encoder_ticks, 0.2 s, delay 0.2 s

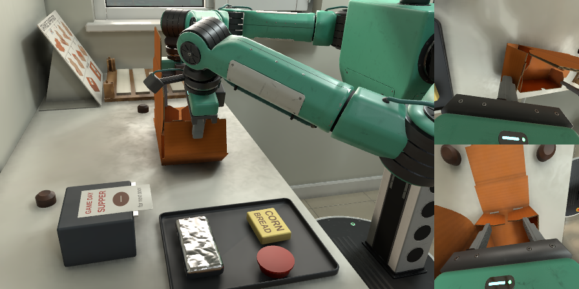R joints 90 24 -84 82 -91 97 -32, 659 -99 86, 0 -1 -100, -100 2 0, 72. L joints 80 39 -66 84 -84 93 -136, 664 185 115, -1 -36 -93, -2 -93 36, 0. Torso joints 511. Base. Camera 795 872 421, -22 -87 -43, -97 23 2
3076,2325,1093,2977,1013,3148,1687,72,2963,2487,1298,3007,1094,3104,505,0,511,0,0,2048

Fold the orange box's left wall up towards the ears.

3063,2326,1087,2975,1005,3134,1683,72,2970,2485,1287,3002,1102,3095,503,40,510,0,0,2048
